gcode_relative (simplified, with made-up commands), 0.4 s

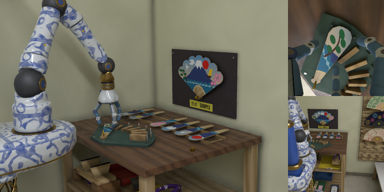R 430 82 42, 4 3 -100, 74 -68 1, 87, tips 0 -48 147, 51 27 147, -42 24 147. Base. Camera -391 -1358 473, 56 80 -19, 82 -58 -3

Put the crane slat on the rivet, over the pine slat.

G91 G1 X23.5 Y-30.6 Z40.1 A-1.6 B-8.0 C14.3 S81.9
M100 (index) -7.9 -2.1 0.0
